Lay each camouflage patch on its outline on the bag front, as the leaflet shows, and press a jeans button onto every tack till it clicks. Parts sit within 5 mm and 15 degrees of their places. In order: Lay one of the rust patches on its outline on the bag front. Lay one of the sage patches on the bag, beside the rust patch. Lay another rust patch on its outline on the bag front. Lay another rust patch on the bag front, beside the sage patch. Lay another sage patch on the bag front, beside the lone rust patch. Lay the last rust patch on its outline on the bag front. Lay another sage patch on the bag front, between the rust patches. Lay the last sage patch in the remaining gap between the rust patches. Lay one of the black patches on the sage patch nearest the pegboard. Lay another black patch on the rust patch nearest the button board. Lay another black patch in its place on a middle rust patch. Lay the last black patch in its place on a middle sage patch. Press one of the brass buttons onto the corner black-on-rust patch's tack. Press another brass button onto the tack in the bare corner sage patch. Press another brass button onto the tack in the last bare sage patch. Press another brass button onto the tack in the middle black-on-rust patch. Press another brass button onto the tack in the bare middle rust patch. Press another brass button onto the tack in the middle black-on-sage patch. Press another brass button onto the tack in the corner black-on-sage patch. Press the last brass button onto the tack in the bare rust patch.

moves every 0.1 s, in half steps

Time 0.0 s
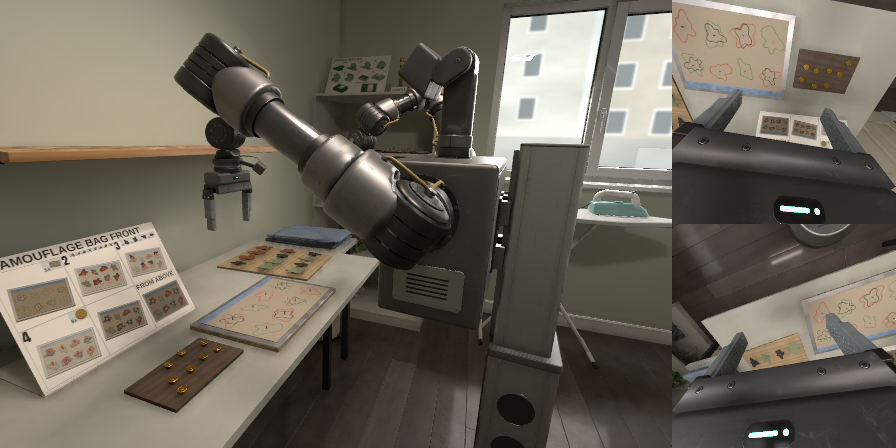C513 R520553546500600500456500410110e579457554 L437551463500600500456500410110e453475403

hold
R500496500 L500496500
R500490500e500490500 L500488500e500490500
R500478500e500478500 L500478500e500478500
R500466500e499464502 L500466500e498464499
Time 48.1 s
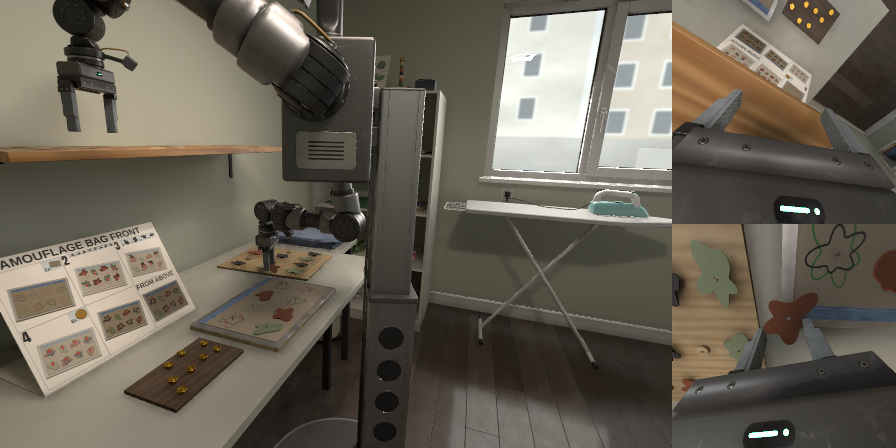C513 R439616559500600501489501401051e512566534 L371497446500600500500500400110e411421400

R484500377498522501500
R482500376498524501500
R482500376500522500500
R481500378498522499500
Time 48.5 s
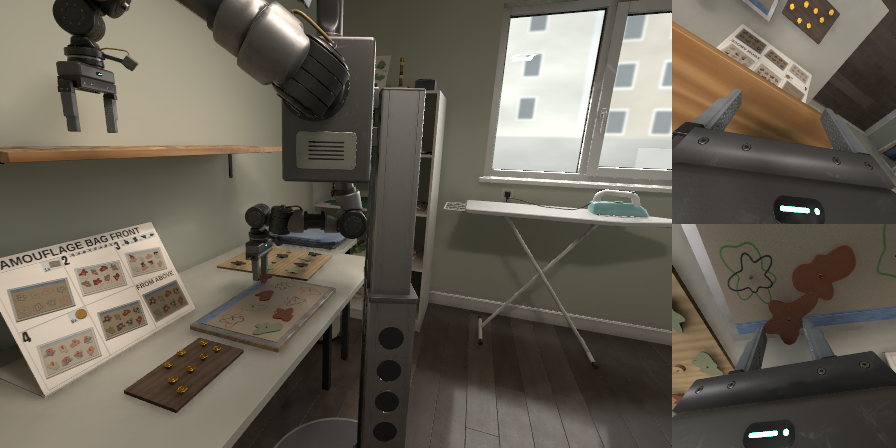C513 R436616535500600501474501403051e514565543 L371497446500600500500500400110e411421400

R483502380498522499500
R481502378498522501500
R481500378498522501500
R479500379498522499500
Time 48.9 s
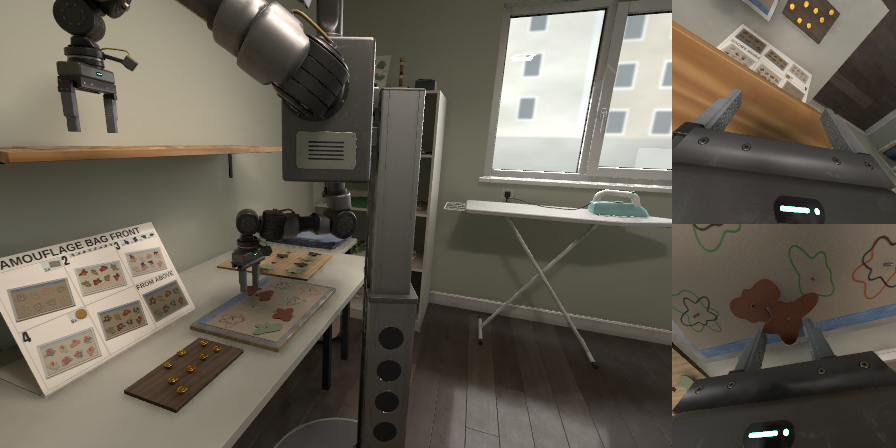C513 R433616512500600500460500408051e504567547 L371497446500600500500500400110e411421400

R479502379498522499500
R478504381500520500500
R481506392
R483508408
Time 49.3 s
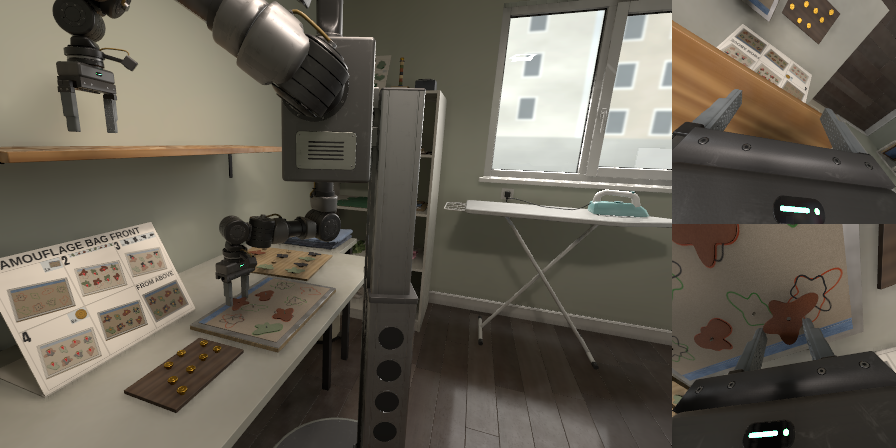C513 R430617490500600501450501413051e490568541 L370497446500600500500500400110e411421400

R487508436
R491506458
R495504482
R500502494
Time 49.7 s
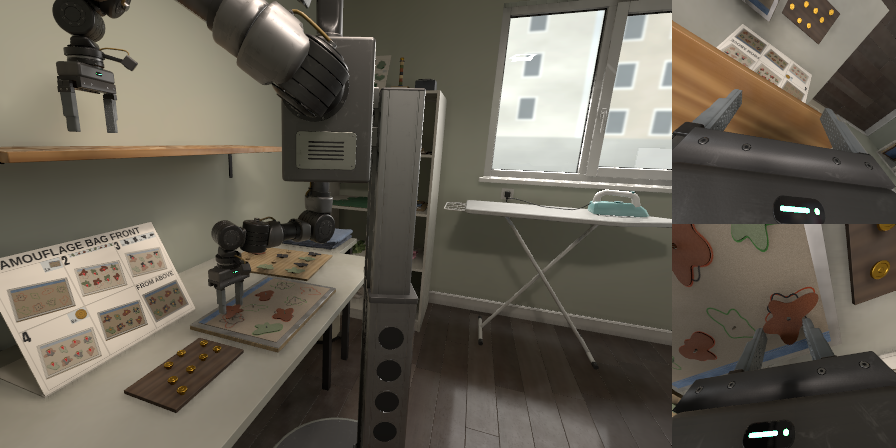C513 R428618482500600500450500413051e485568535 L371497446500600500500500400110e411421400

R500500500
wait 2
R500510500
R500518500
R500524500
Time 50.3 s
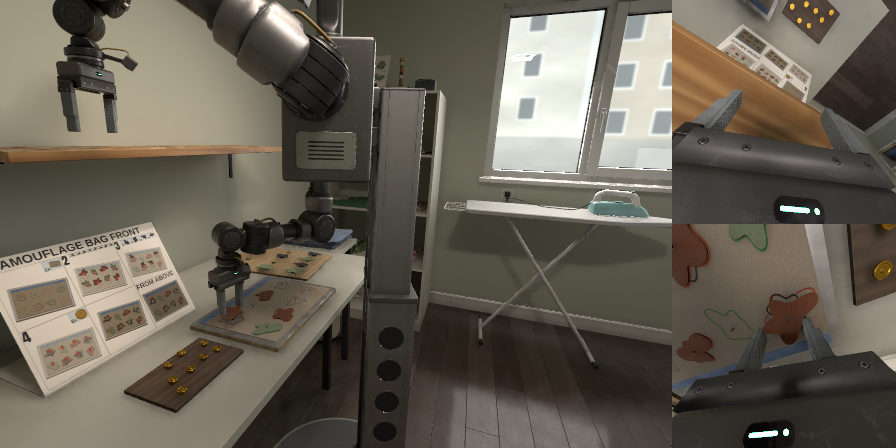C513 R428619482500600500450500413051e485568534 L371497446500600500500500400110e411421400

R500522500
R500520500
R500518500500500500510
R500512500500500500508
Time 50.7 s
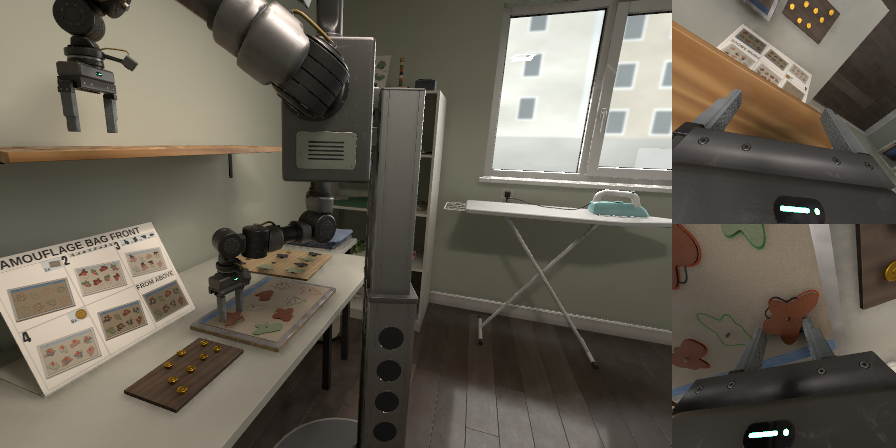C513 R428624482500600500450500413051e486568534 L371497446500600500500500400110e411421400

hold
hold
R500498500
R500484500
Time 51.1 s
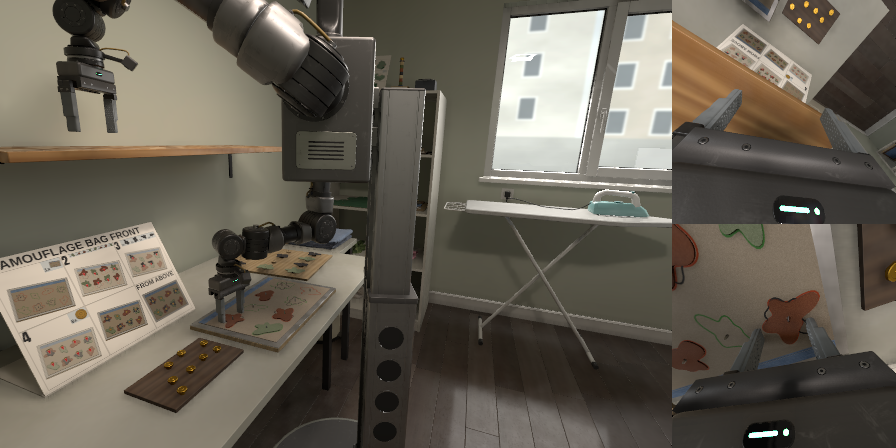C513 R428624482500600500450500413059e486568534 L371497446500600500500500400110e411421400

R501470502500502500520
R506460521500510500500
R516458546500522500500
R527472585500544500500
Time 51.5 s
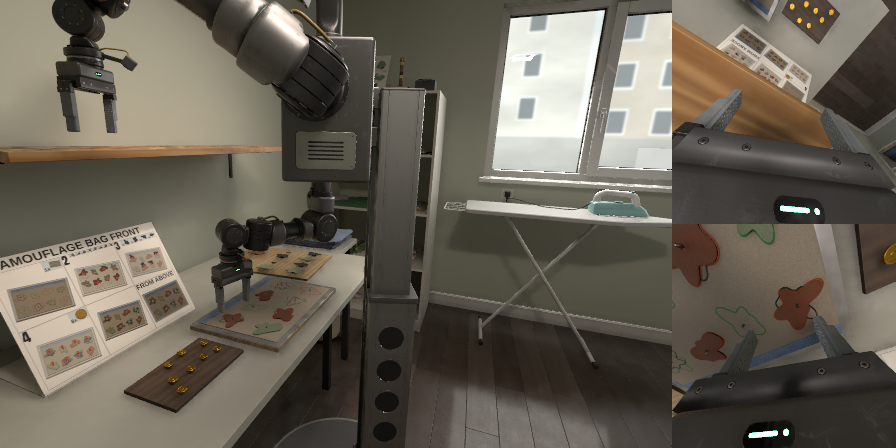C513 R430616488500600500442500419079e487568538 L370497446500600500500500400110e411421400

R538488613500562500500
R546500634500572500500
R547500639500574500500
R545500638500574500500
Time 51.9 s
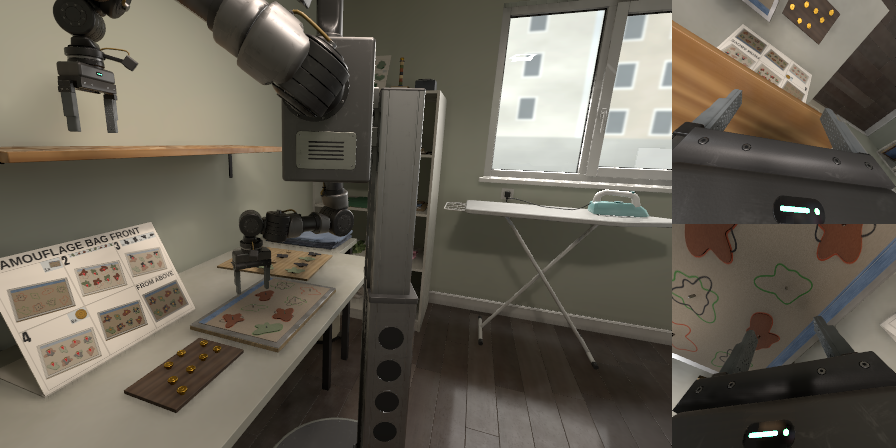C513 R438616513500600499411500454079e501566552 L371497446500600500500500400110e411421400

R546500636502572499500
R546502636502572499500
R543502638502574501500
R545502638502574501500
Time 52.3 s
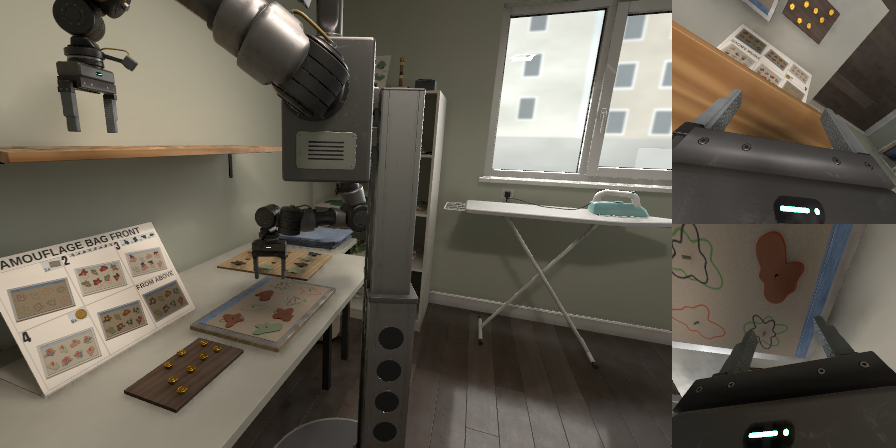C513 R447616540500600499400500502079e518562554 L371497446500600500500500400110e411421400

R545500640502572501500
R545504638502570499500
R543506631502562499500
R537510615502540499500
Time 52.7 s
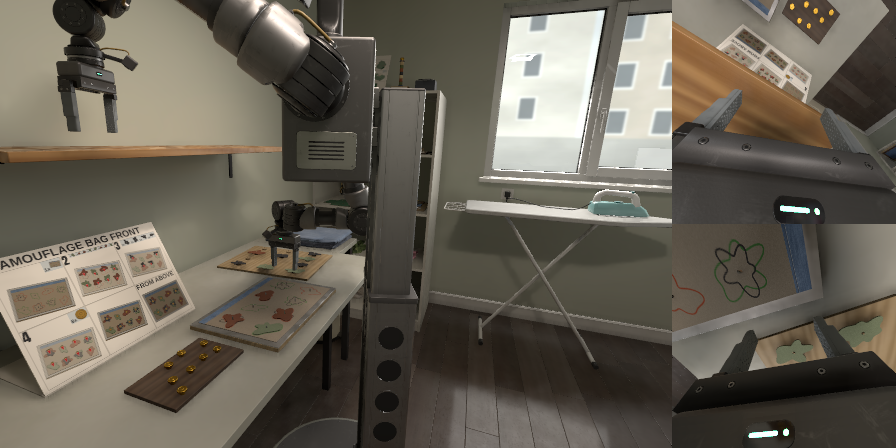C513 R455616565499600499410500544079e524562544 L371497446500600500500500400110e411421400

R531510594502518499500e475510478
R523510565e479508492
R517508542e486504498
hold
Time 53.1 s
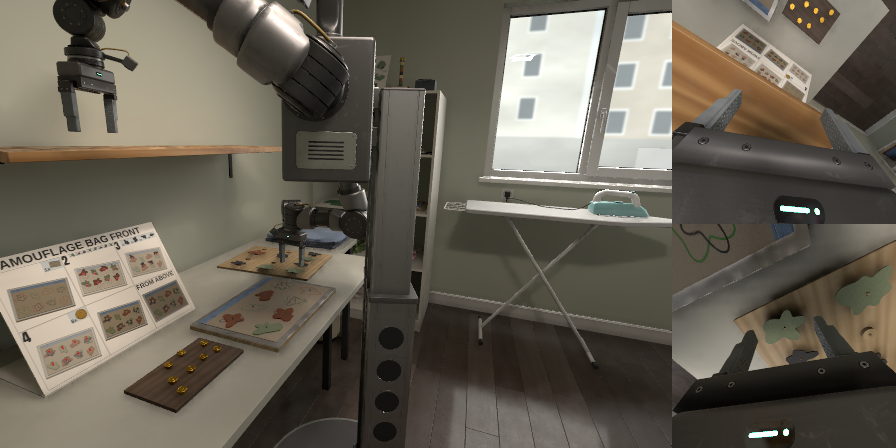C513 R459617577500600500412500548079e520564540 L371497446500600500500500400110e411421400

R502502507
hold
hold
hold
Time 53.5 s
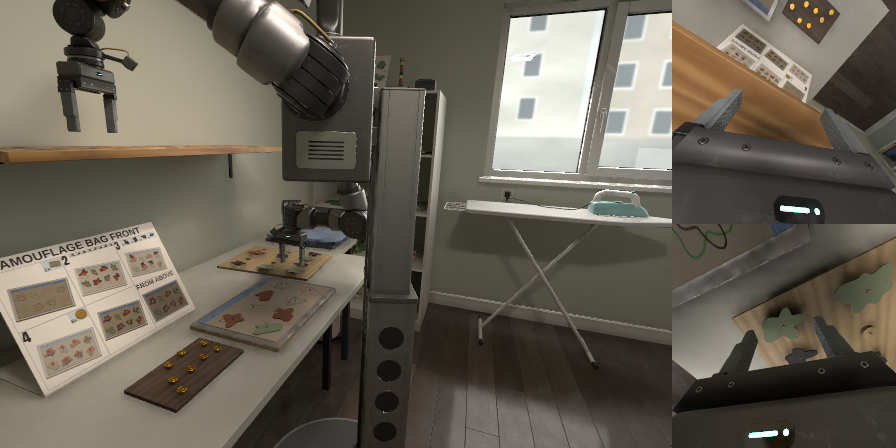C513 R459618578500600500412500548079e519564540 L371497446500600500500500400110e411421400

R500518500
R501534498
R501538498
R501530498
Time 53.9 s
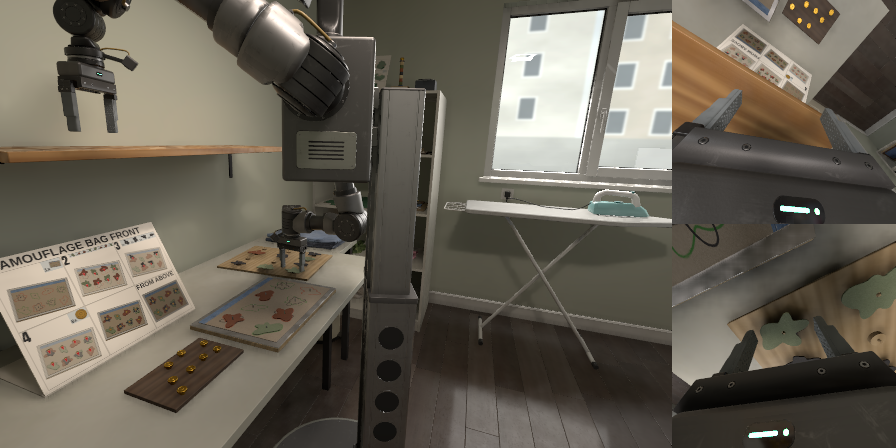C513 R459623578500600500412500548079e515565534 L371497446500600500500500400110e411421400

R500518500
R501510498
hold
hold
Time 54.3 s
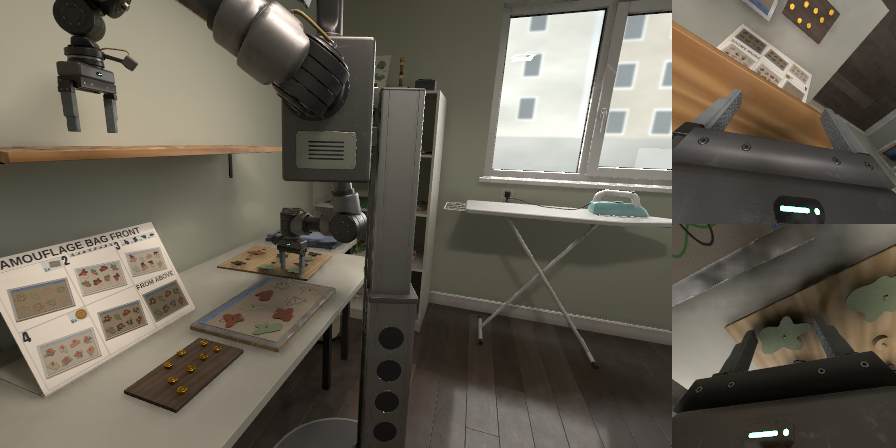C513 R459625577500600500412500548079e512565531 L371497446500600500500500400110e411421400

R500500500
R500500500500500500460
R500500500500500500460
R500500500500500500460
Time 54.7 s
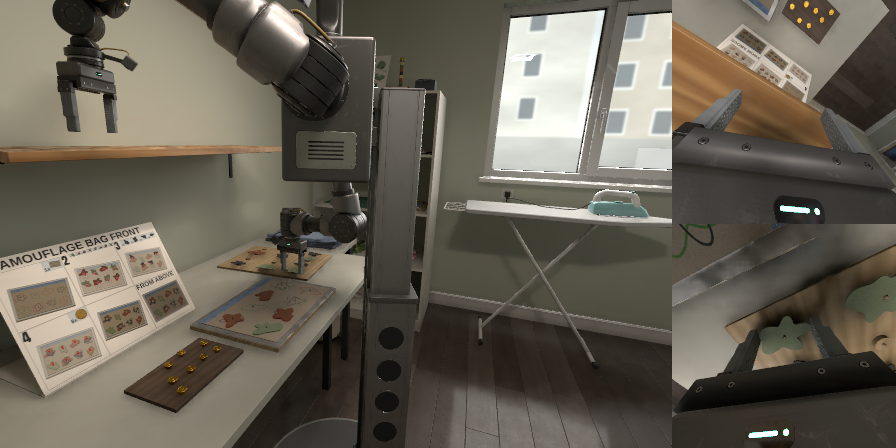C513 R459625577500600500412500548071e512565530 L371497446500600500500500400110e411421400

R500500500500500500490
R500494500500500500490
R500482500500500500490
R498468491
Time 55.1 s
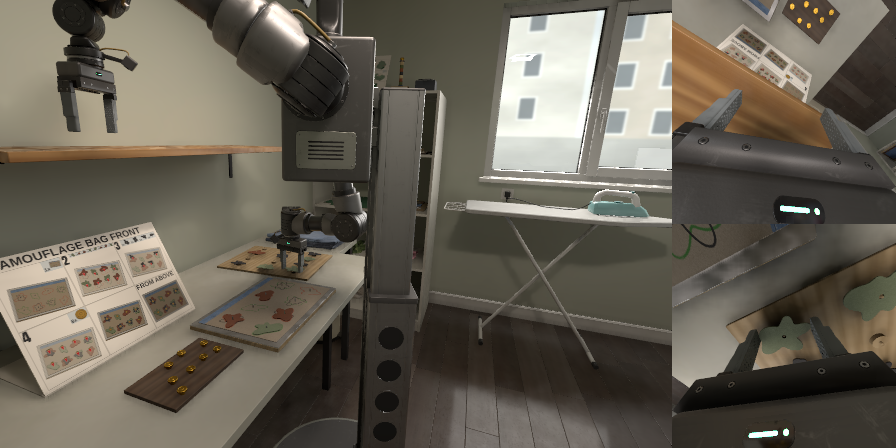C513 R459623577500600500412500548071e513565532 L370497446500600500500500400110e411421400

R497456476500498500500
R496458455499490502500
R495470440498478501500
R491486424498468501500
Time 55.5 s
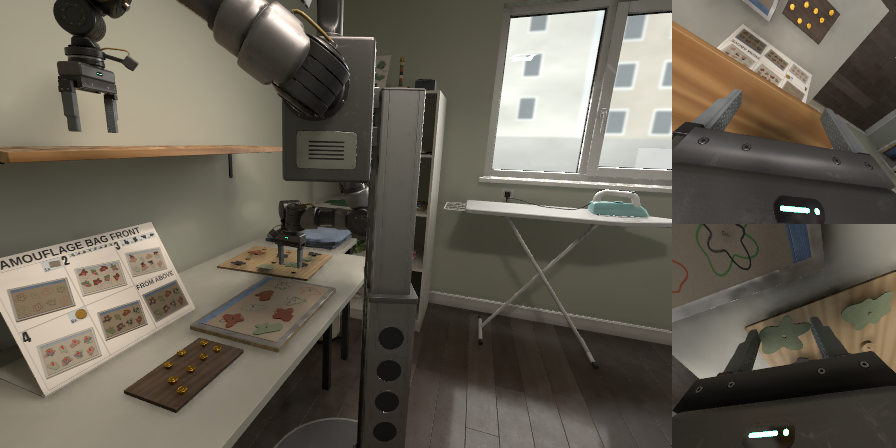C513 R458616568500600500408500539071e524562541 L371497446500600500500500400110e411421400

R486494411500464500500
R486500404500466500500
R486504404498472499500
R488506411498482501500
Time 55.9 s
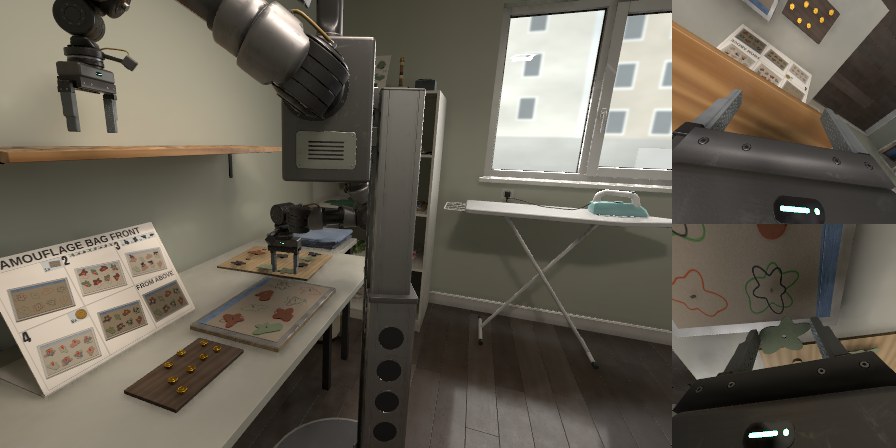C513 R456617550501600501402500519071e529559548 L371497446500600500500500400110e411421400

R490506420
R492506435
R492504456
R495502476
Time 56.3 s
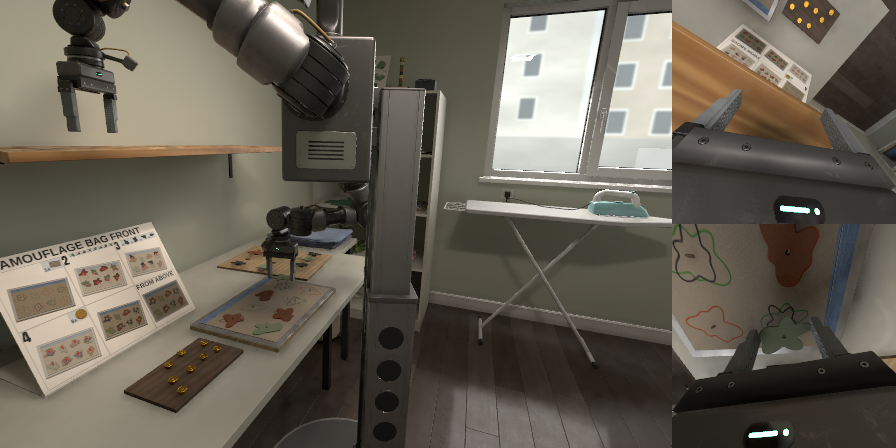C513 R454618539500600500402500517071e527559555 L371497446500600500500500400110e411421400

R497500489
hold
R500500500
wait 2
R500510500
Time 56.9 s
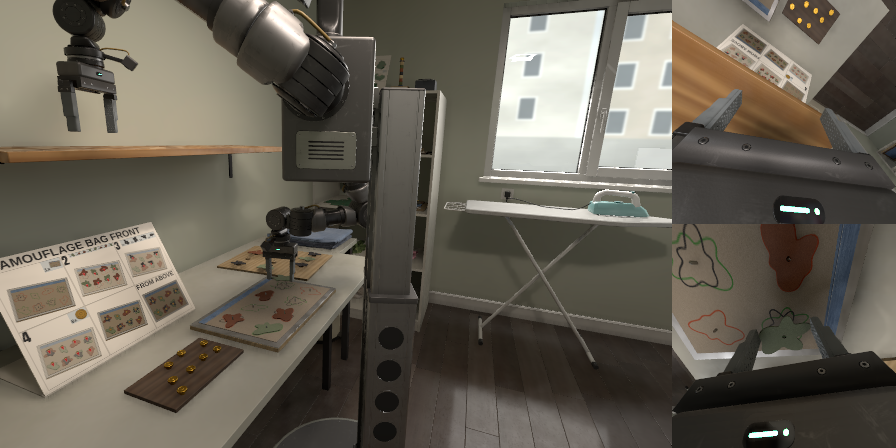C513 R454618538500600500402500518071e527559555 L371497446500600500500500400110e411421400

R500520500500498500500
R500524500
R500520500
R500520500
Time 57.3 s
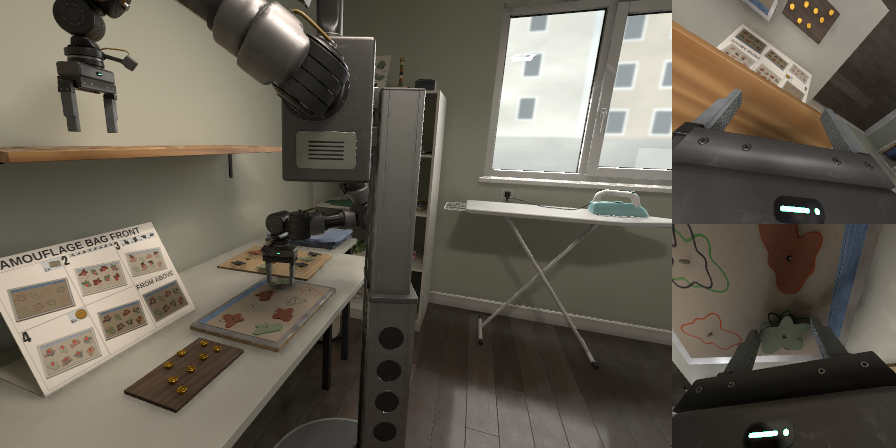C513 R454622538500600500401500517071e527560548 L371497446500600500500500400110e411421400

R500518500500500500510
R500512500500500500508
hold
hold
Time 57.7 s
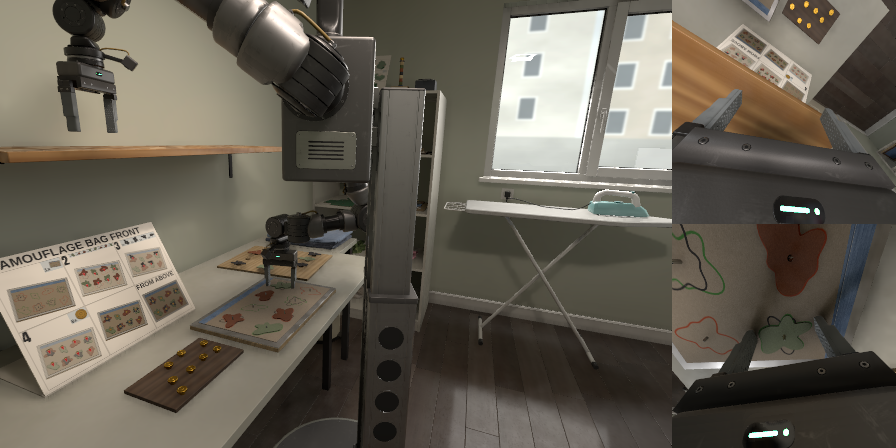C513 R454624538500600500401500517080e527560544 L371497446500600500500500400110e411421400

R500498500
R500484500
R498470506500500500488
R497460530500506500500e493496552
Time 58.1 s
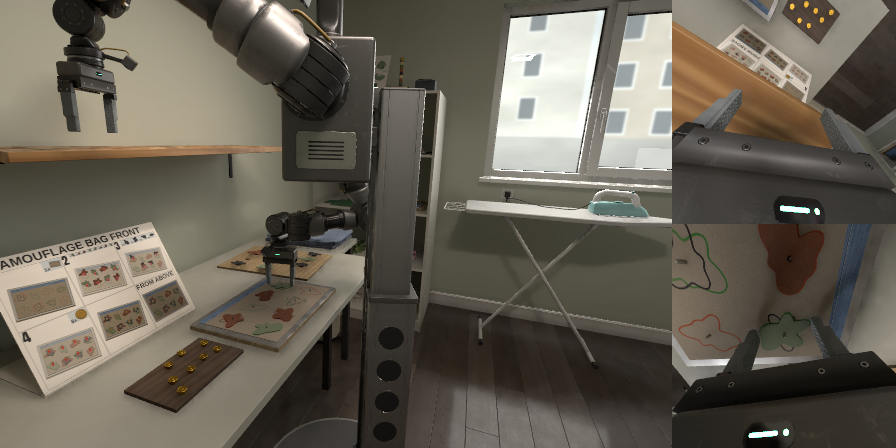C513 R454621539500600500401500517066e527560549 L371497446500600500500500400110e411421400

R493460558500512500500e494498527
R488472590500520500500
R484488612500526500500
R481498622500528500500
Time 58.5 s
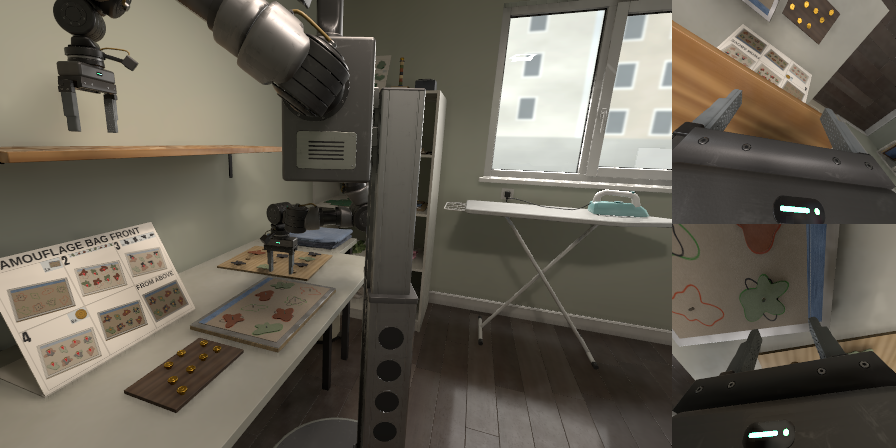C513 R452616554499600500404500528067e525561549 L371497446500600500500500400110e411421400

R476500624501528498500
R470500625501528498500
R464502625501528498500
R457502621502528501500
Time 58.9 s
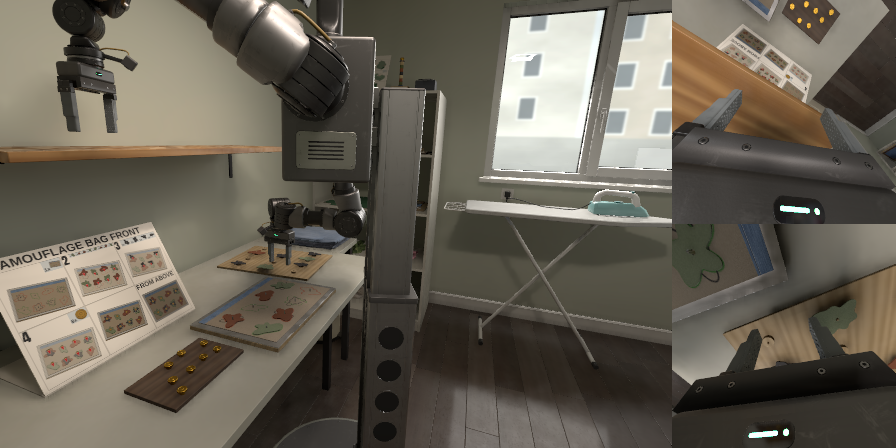C513 R446616578500600499411500545067e511565548 L371497446500600500500500400110e411421400

R453500620502530501500
R448498616502530499500
R442500612502528499500
R436500613502528499500
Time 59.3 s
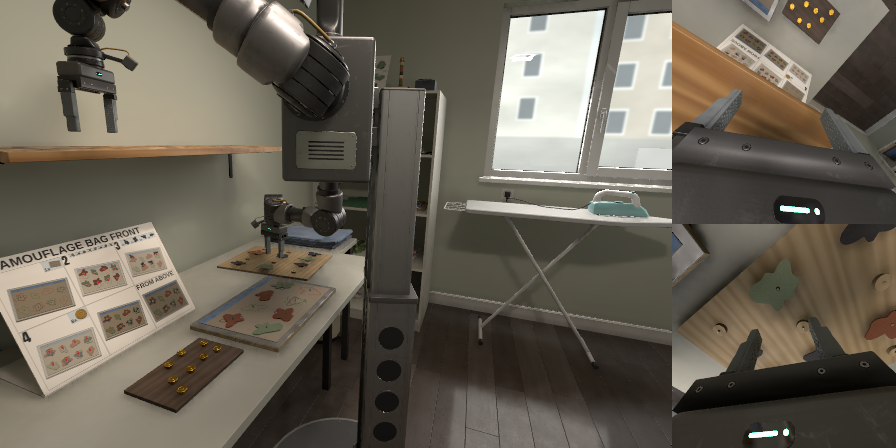C513 R436616600500600500421500562067e492566556 L371497446500600500500500400110e411421400

R431500607500528500500
R426500603502528501500
R423502599502526501500
R429504588
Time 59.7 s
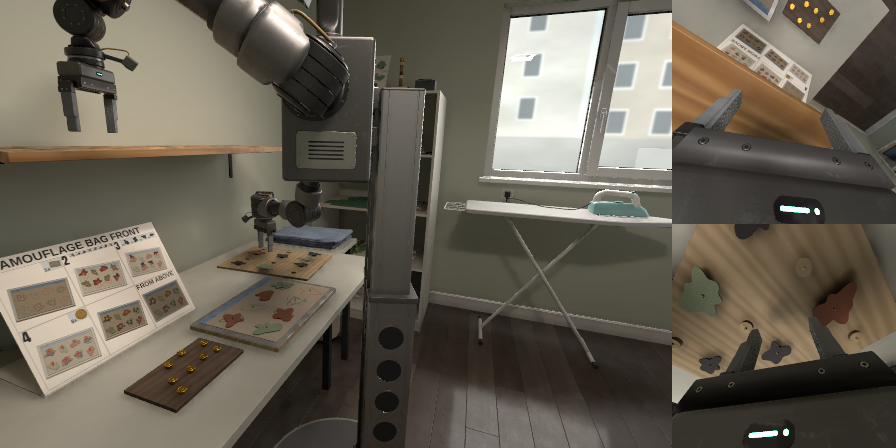C513 R423616620500600499434500575067e468561565 L371497446500600500500500400110e411421400

R436506575
R453506553
R470504533502500501500
R485502514
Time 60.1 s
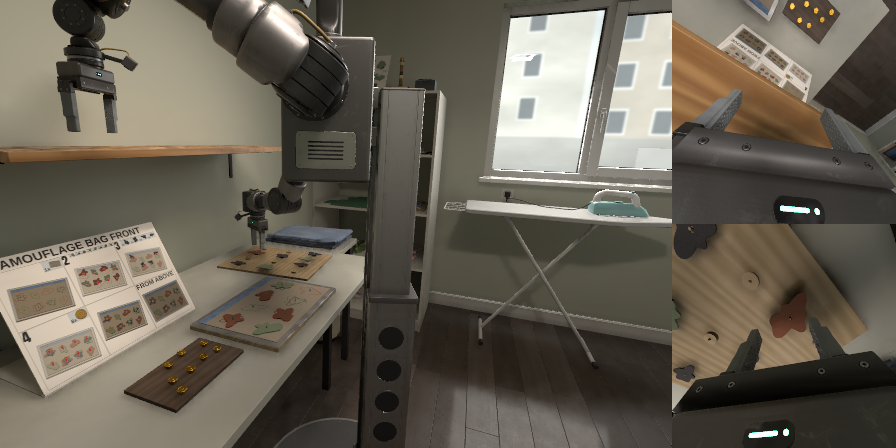C513 R413618631500600499436501577067e453552571 L370497446500600500500500400110e411421400

hold
hold
hold
hold
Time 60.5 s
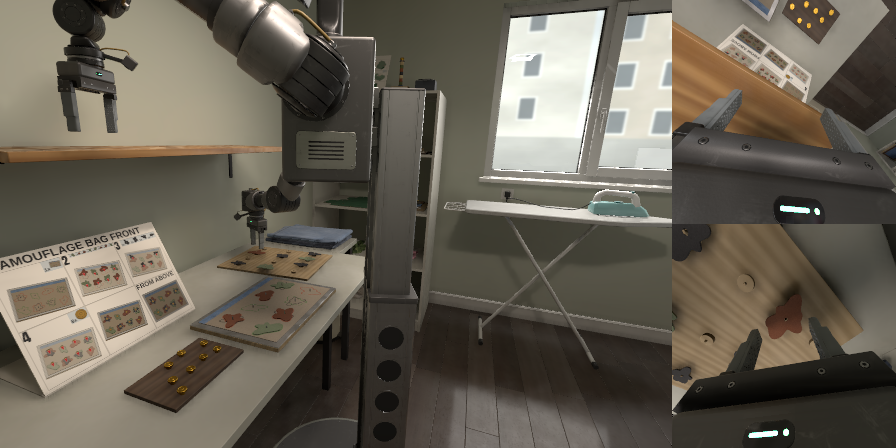C513 R412618632500600500436500577067e452552572 L371497446500600500500500400110e411421400

R500518500
R500534500
R500538500
R500530500
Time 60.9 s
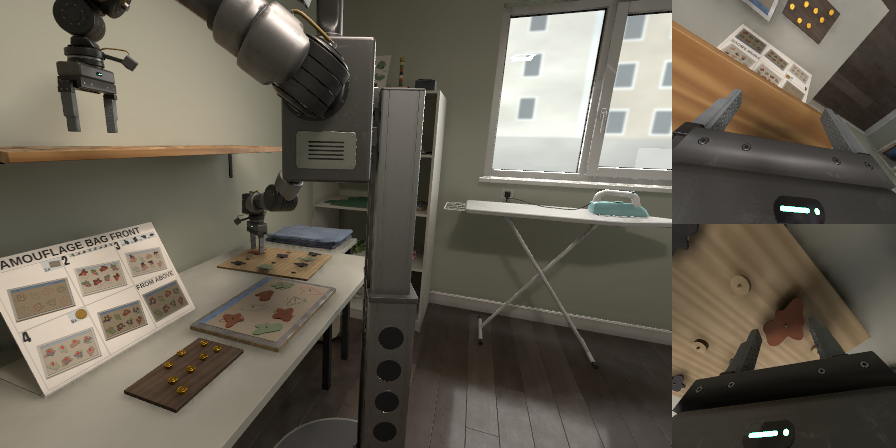C513 R412623632500600500436500577067e450551571 L371497446500600500500500400110e411421400

R500518500
R500508500500500500460
R500502500500500500460
R500500500500500500460
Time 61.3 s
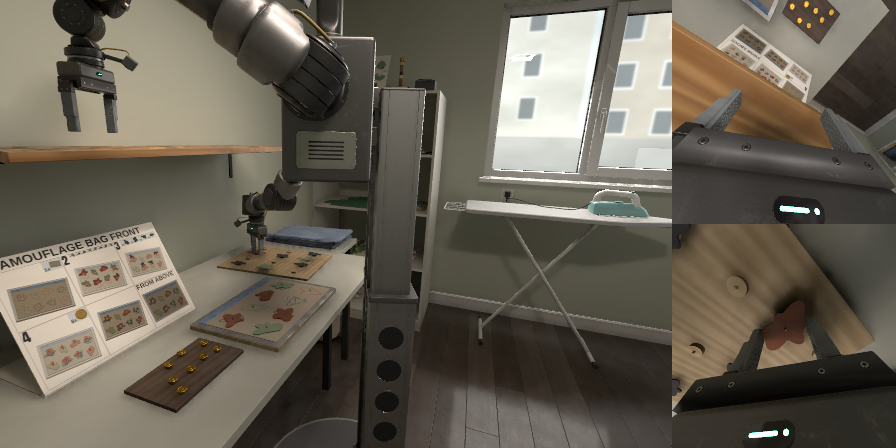C513 R412625632500600500436500577059e449551571 L371497446500600500500500400110e411421400

R500500500500500500460
R500498500500500500490
R500486500500500500490
R501470496502500501490
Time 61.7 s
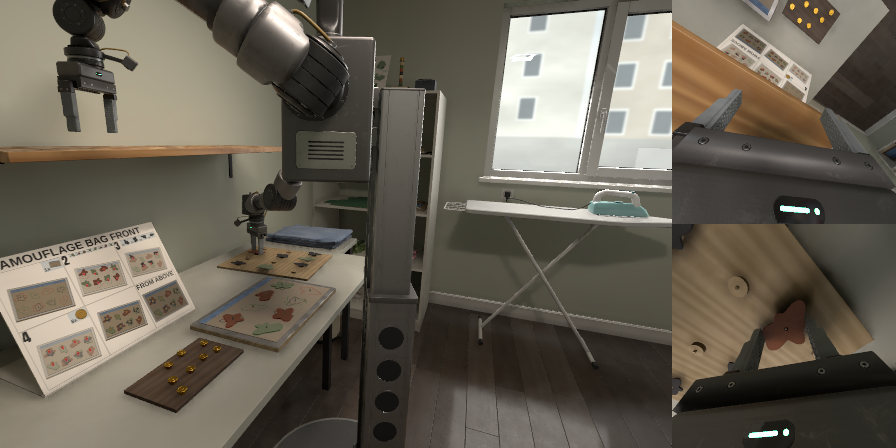C513 R412624632500600500436500577058e449551571 L371497446500600500500500400110e411421400

R505456483502492501500
R511454464500480500500
R520468431498456499500
R529484402498434499500
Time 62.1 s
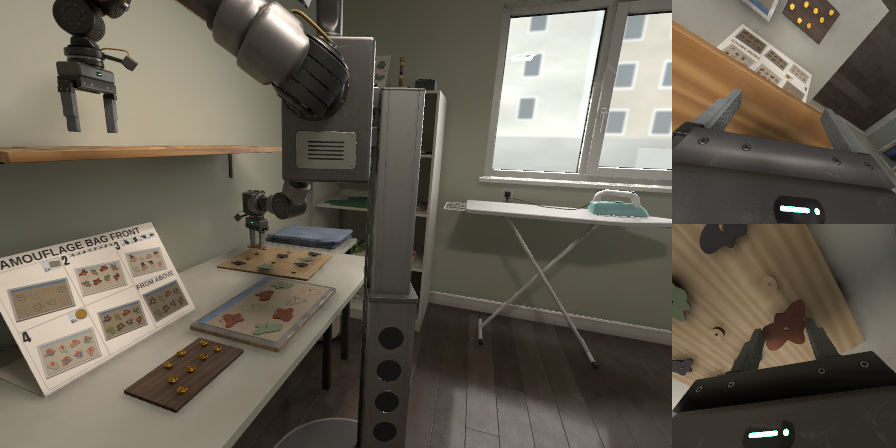C513 R414616624500600501423499563058e458556568 L371497446500600500500500400110e411421400

R535496381498420499500
R539500374498416499500
R543502373498416499500
R545502374498414499500
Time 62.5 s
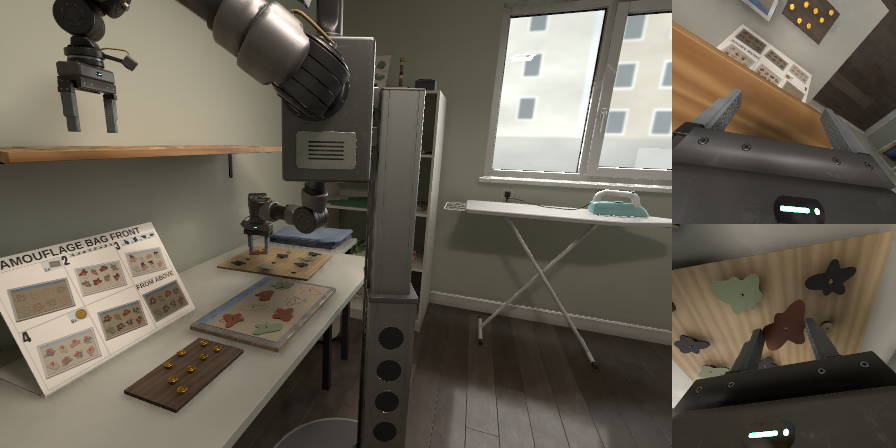C513 R422616600500600501401500513058e478565556 L371497446500600500500500400110e411421400

R548502377498416499500
R551502375498416499500
R556500379498416499500
R560500380500414500500
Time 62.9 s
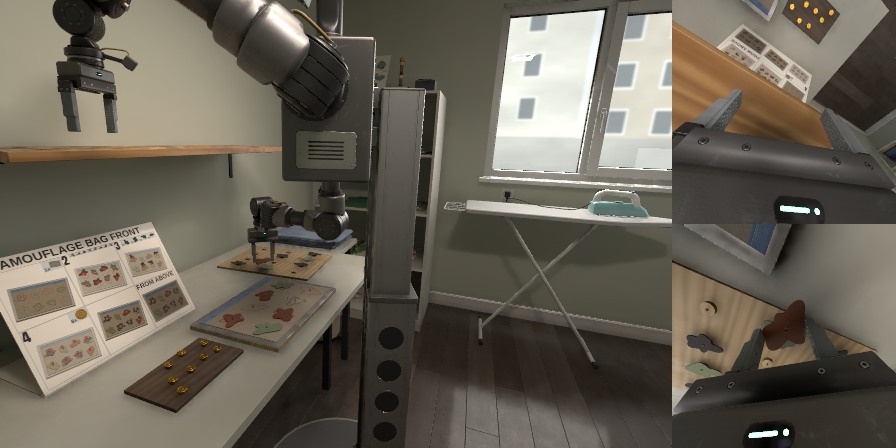C513 R432616577500600500409500458058e498567545 L371497446500600500500500400110e411421400

R565500385500416500500
R569502385498416499500
R573500392498418499500
R580500396498416499500e604468485
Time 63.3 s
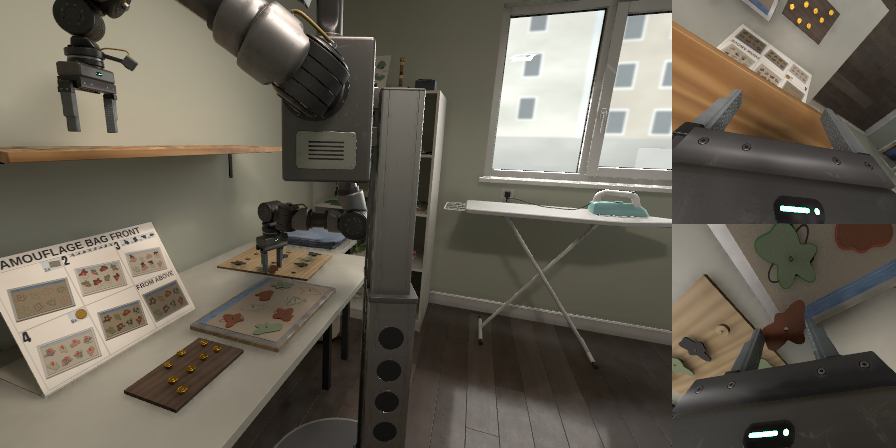C513 R445616555500600500446500416058e517564538 L371497446500600500500500400110e411421400

R588500405500416500500e609458498
R595502411500416500500
R599502425498424499500
R600504435498434499500
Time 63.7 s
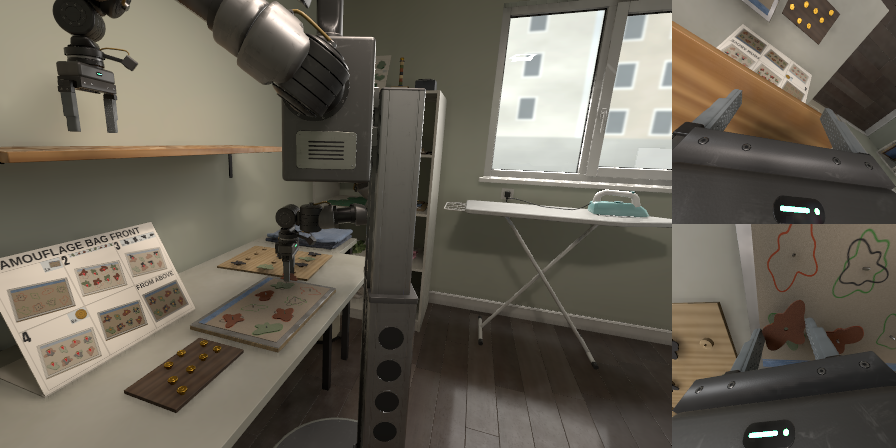C513 R464616539500600500497500400058e539555541 L371497446500600500500500400110e411421400

R594508450498458499500
R583510464500480500500
R559508476
R539506486
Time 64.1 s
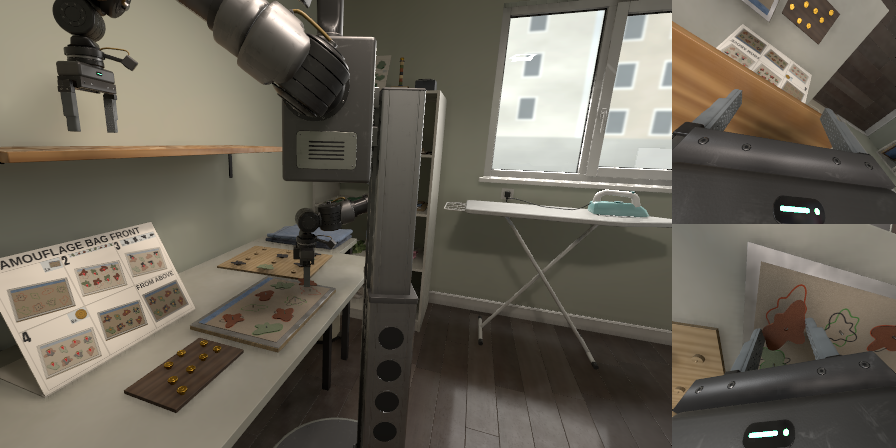C513 R478618532500600501511501401058e548545560 L371497446500600500500500400110e411421400

R519504491
hold
hold
hold
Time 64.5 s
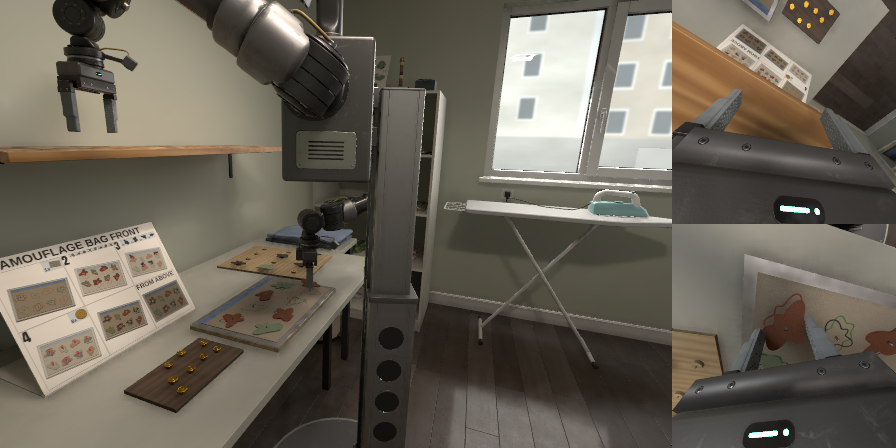C513 R480618531500600500510500401058e548543564 L371497446500600500500500400110e411421400

hold
hold
hold
hold
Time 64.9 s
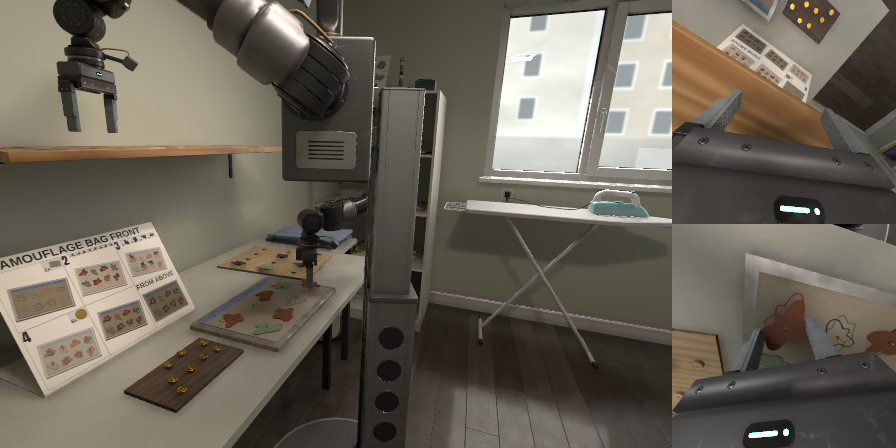C513 R480618532500600500510500401058e548543564 L371497446500600500500500400110e411421400

hold
hold
hold
R500500500
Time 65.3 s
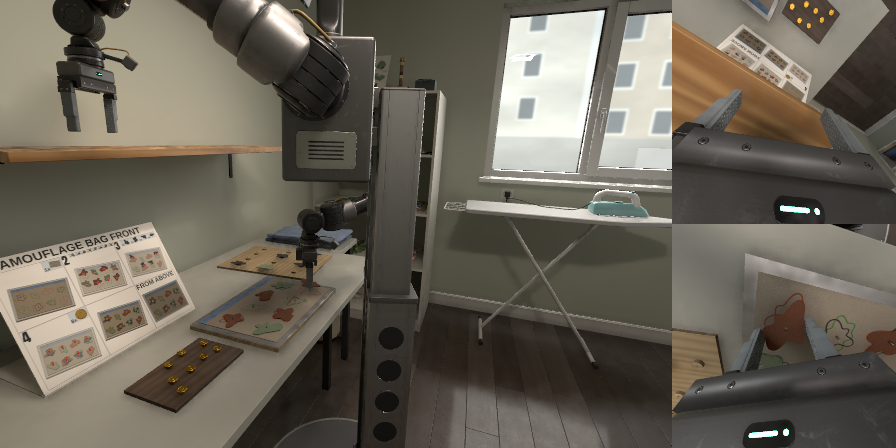C513 R480618532500600500510500401058e548543564 L371497446500600500500500400110e411421400

hold
hold
R501508498
R502518499
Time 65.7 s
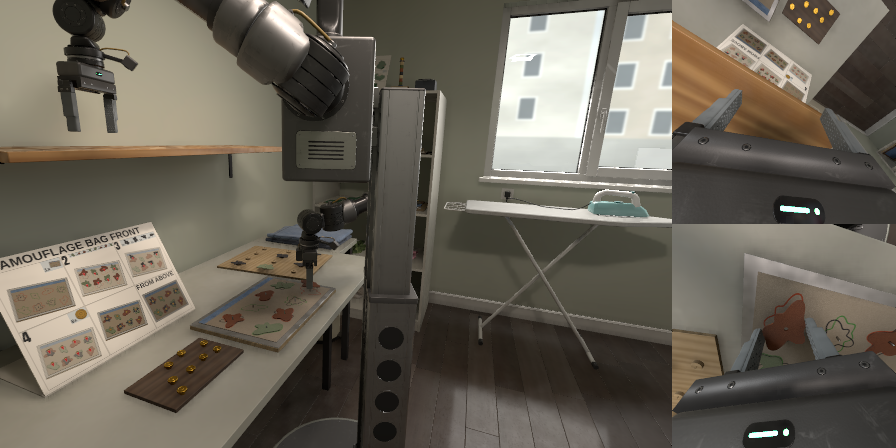C513 R480619532500600500510500401058e548544564 L371497446500600500500500400110e411421400

R502522501
R502522501
R500520500
R500518500500500500510
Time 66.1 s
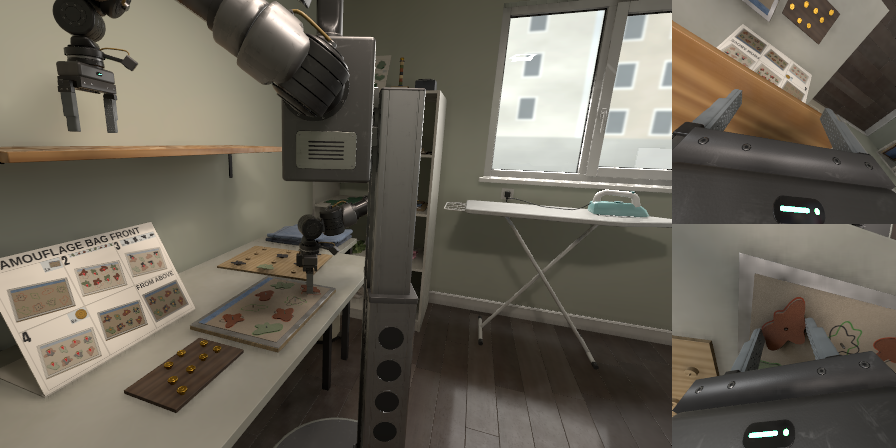C513 R480623532500600500510500401058e548544561 L371497446500600500500500400110e411421400

R500510500500500500508e513502462
R500504500e510502472
R500500500500500500500e506500487
R499498502e500500508
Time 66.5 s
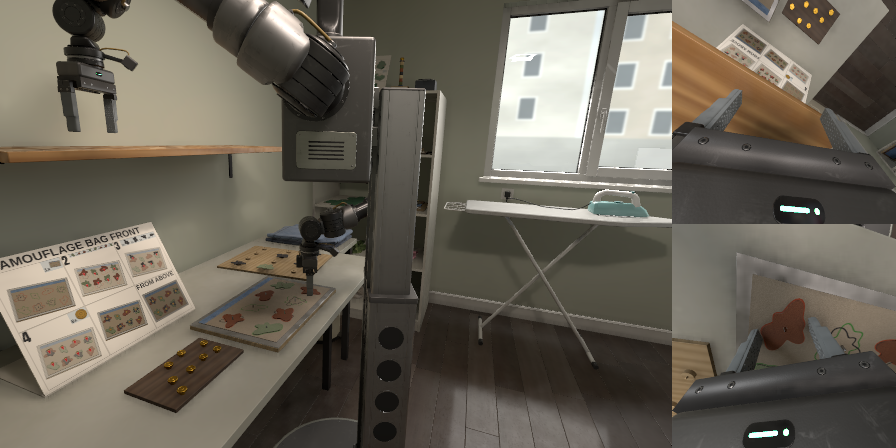C513 R480624531500600500510500401066e550545556 L371497446500600500500500400110e411421400

R499486502e499496516
R495472503500500500492
R477460516500502500500e514504431
R454458535e510520353
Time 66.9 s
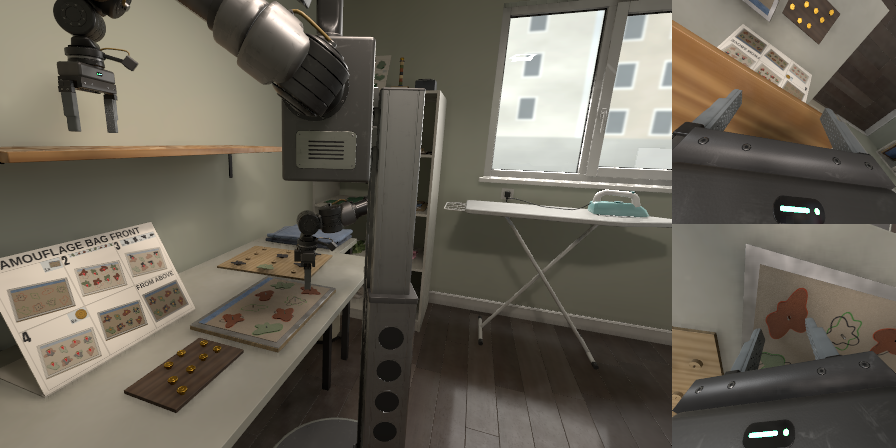C513 R477618534500600500510500401058e550545555 L371497447500600500500500400110e411421400

R436470554500506500500e473540319
R422486569e424558376
R411498583500506500500e397566432
R411502591501506498500e388562484
